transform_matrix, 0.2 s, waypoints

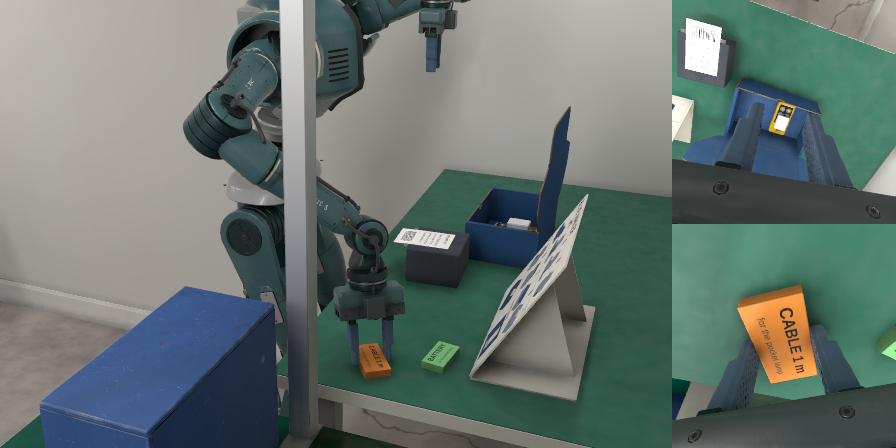R 323 -489 18, 11 -17 -98, 86 51 1, 44. L 298 80 400, 1 0 -100, 0 100 0, 35. Base. Camera 615 -1631 753, -27 88 -39, 95 30 0
right matrix: -0.495 0.862 0.112 0.323 0.844 0.507 -0.173 -0.489 -0.206 0.009 -0.978 0.018; gripper: 0.044
left matrix: -1.000 -0.004 0.007 0.298 -0.004 1.000 0.004 0.080 -0.007 0.004 -1.000 0.400; gripper: 0.035
base: 0.000 0.000 0.000

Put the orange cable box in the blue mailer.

right matrix: -0.610 0.782 0.130 0.348 0.766 0.624 -0.156 -0.405 -0.203 0.004 -0.979 0.082; gripper: 0.042
left matrix: -1.000 -0.002 0.004 0.298 -0.002 1.000 0.000 0.080 -0.004 0.000 -1.000 0.400
